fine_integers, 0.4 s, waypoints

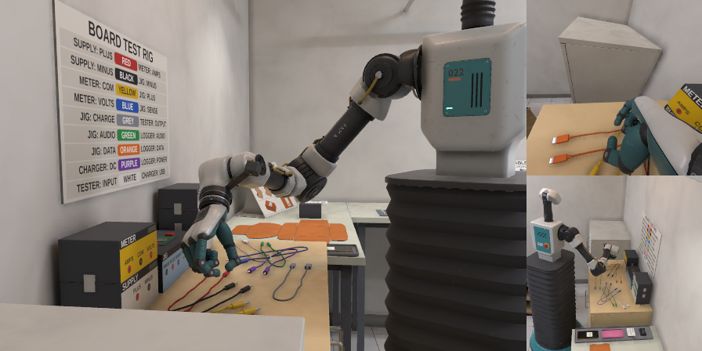R 446 -311 955, -2 43 -90, 100 4 0, 10, tips 17 29 106, 18 65 107, 6 44 74, -10 40 66, -21 39 60. Base. Camera 1016 215 1198, -79 -61 -8, -61 79 -1
44621,-31100,95508,-19314,-20034,-4392,1018,1742,2891,10590,1783,6457,10749,608,4362,7429,-988,3988,6631,-2078,3920,5968,0,0,0

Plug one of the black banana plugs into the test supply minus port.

39557,-36210,93888,-13280,-23873,-2999,1051,1813,2865,10584,1776,6465,10753,601,4401,7390,-996,3993,6663,-2042,3922,5970,17,-2,3
